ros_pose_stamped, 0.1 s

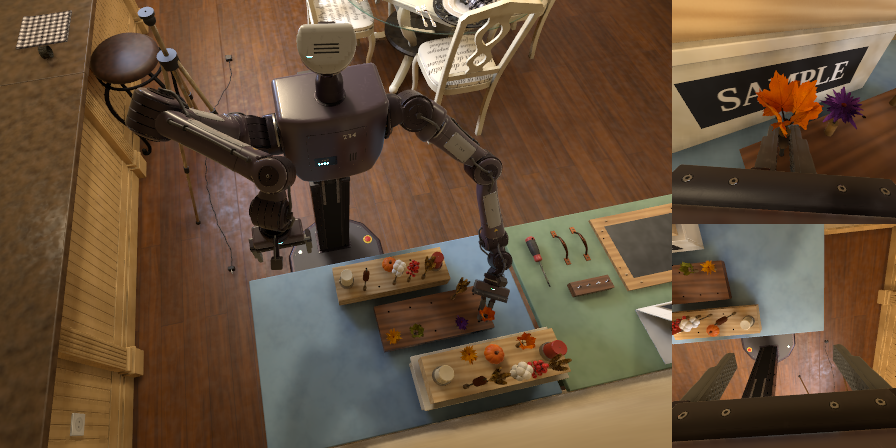R 403 -184 576, 0 0 -100, 0 -100 0, 110. L 564 418 82, 77 -43 -47, -49 -87 0, 12. Base. Camera 816 -112 1486, -45 7 -89, 19 98 -3
right_pose: {position: {x: 0.4031, y: -0.1841, z: 0.5761}, orientation: {x: 1.000, y: 0.000, z: -0.002, w: 0.001}}
right_gripper: {position: 0.1100}
left_pose: {position: {x: 0.5640, y: 0.4185, z: 0.0823}, orientation: {x: 0.829, y: -0.218, z: 0.498, w: 0.130}}
left_gripper: {position: 0.0116}
base: {forward: 0.0000, left: 0.0000, turn_left: 0.000}

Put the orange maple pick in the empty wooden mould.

right_pose: {position: {x: 0.4029, y: -0.1841, z: 0.5762}, orientation: {x: 1.000, y: 0.000, z: -0.001, w: 0.000}}
left_pose: {position: {x: 0.5450, y: 0.4202, z: 0.1008}, orientation: {x: 0.832, y: -0.207, z: 0.499, w: 0.125}}
left_gripper: {position: 0.0067}
